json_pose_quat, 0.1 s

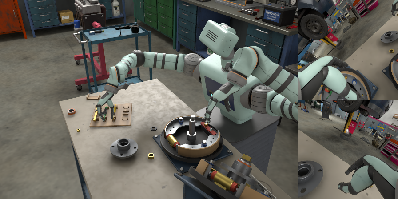R 665 -161 121, 1 37 -93, 100 -4 -1, 14, tips 13 21 104, 13 58 105, 6 37 62. L 444 280 300, 0 1 -100, -100 0 0, 81, tips 13 10 103, 18 -89 104, 3 -90 105. Base. Camera 1031 804 814, -45 -73 -51, -84 54 -3
{"right": {"position": [0.665, -0.161, 0.121], "rotation": [0.132, -0.709, -0.680, -0.134], "gripper": 0.014, "thumb": [0.013, 0.021, 0.104], "index": [0.013, 0.058, 0.105], "middle": [0.006, 0.037, 0.062]}, "left": {"position": [0.444, 0.280, 0.300], "rotation": [0.002, -0.707, 0.707, 0.002], "gripper": 0.081, "thumb": [0.013, 0.010, 0.103], "index": [0.018, -0.089, 0.104], "middle": [0.003, -0.090, 0.105]}, "base": [0.000, 0.000, 0.000]}

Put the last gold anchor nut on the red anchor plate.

{"right": {"position": [0.695, -0.202, 0.108], "rotation": [0.137, -0.734, -0.646, -0.159], "gripper": 0.015, "thumb": [0.013, 0.020, 0.105], "index": [0.013, 0.059, 0.105], "middle": [0.005, 0.037, 0.062]}}
